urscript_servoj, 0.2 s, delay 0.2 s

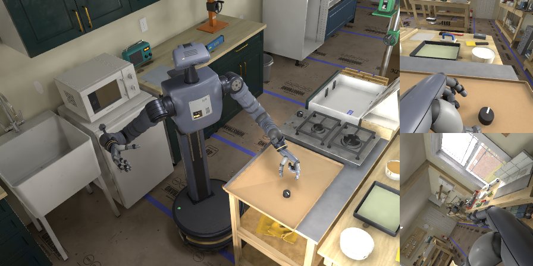R joints -39 31 78 133 112 -47 59, 328 -441 1259, 67 74 7, 74 -67 -1, 96, tips 15 -12 123, 21 106 124, 4 106 125, -13 107 122, -28 104 102. L joints 10 30 -13 115 12 -68 80, 576 239 948, 42 -47 -77, -75 -67 0, 38, tips 15 -10 124, 15 -84 126, 7 -44 75, -10 -40 66, -22 -39 59. Torso joints 755. Base. Camera 1506 -578 2269, -72 29 -63, 45 89 -11
servoj([-0.6869, 0.5329, 1.3639, 2.3140, 1.9592, -0.8159, 1.0236]) # right
rq_move(0) # right
set_thumb([0.015, -0.012, 0.123]) # right
set_index([0.021, 0.106, 0.124]) # right
set_middle([0.004, 0.106, 0.125]) # right
set_ring([-0.013, 0.107, 0.122]) # right
set_little([-0.028, 0.104, 0.102]) # right
servoj([0.1819, 0.5166, -0.2313, 2.0050, 0.2054, -1.1796, 1.3994]) # left
rq_move(153) # left
set_thumb([0.015, -0.010, 0.124]) # left
set_index([0.015, -0.084, 0.126]) # left
set_middle([0.007, -0.044, 0.075]) # left
set_ring([-0.010, -0.040, 0.066]) # left
set_little([-0.022, -0.039, 0.059]) # left
set_torso([0.755])
set_base([0.000, 0.000, 0.0000])

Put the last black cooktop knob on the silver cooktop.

servoj([-0.6862, 0.5329, 1.3633, 2.3131, 1.9598, -0.8164, 1.0225]) # right
servoj([0.1967, 0.5074, -0.2457, 1.9829, 0.2144, -1.1579, 1.3827]) # left
rq_move(154) # left
set_middle([0.007, -0.044, 0.074]) # left
set_ring([-0.010, -0.040, 0.065]) # left
set_little([-0.021, -0.039, 0.058]) # left
